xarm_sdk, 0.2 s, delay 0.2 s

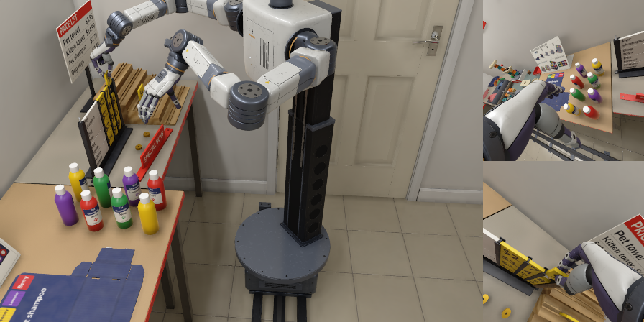R 532 -501 1069, -6 0 -100, 82 -58 -5, 3, tips 16 33 124, 23 51 124, 8 50 126, -10 41 57, -20 38 54. L 501 12 1148, 0 0 -100, -100 0 0, 96, tips 15 12 123, 21 -106 124, 4 -106 125, -13 -107 122, -28 -104 102. Base. Camera 884 1160 1855, -40 -69 -61, -86 52 -2
right.set_servo_cartesian([531.7, -500.8, 1068.5, -177.2, 2.0, 54.9])
right.set_gripper_position(25)
right.move_thumb(15.8, 32.6, 123.8)
right.move_index(22.5, 50.7, 124.3)
right.move_middle(8.4, 50.2, 125.6)
right.move_ring(-9.7, 40.6, 57.4)
right.move_little(-20.5, 38.0, 54.0)
left.set_servo_cartesian([501.2, 12.0, 1148.3, -180.0, 0.0, -89.9])
left.set_gripper_position(850)
left.move_thumb(15.1, 12.0, 123.1)
left.move_index(21.1, -105.7, 124.2)
left.move_middle(4.0, -106.2, 125.3)
left.move_ring(-12.5, -106.9, 121.6)
left.move_little(-28.1, -104.4, 102.2)
base.move(0.0, 0.0, 0.0)

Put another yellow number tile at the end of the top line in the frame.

right.set_servo_cartesian([531.9, -500.8, 1026.9, -177.0, 1.7, 54.8])
right.set_gripper_position(0)
right.move_thumb(17.2, 52.8, 116.7)
right.move_index(20.7, 43.0, 120.8)
right.move_middle(5.4, 39.8, 120.2)
right.move_ring(-9.9, 40.8, 56.9)
right.move_little(-20.1, 37.6, 54.7)
left.set_servo_cartesian([502.3, 12.6, 1147.7, -180.0, 0.0, -89.9])
base.move(0.1, 0.0, 0.0)
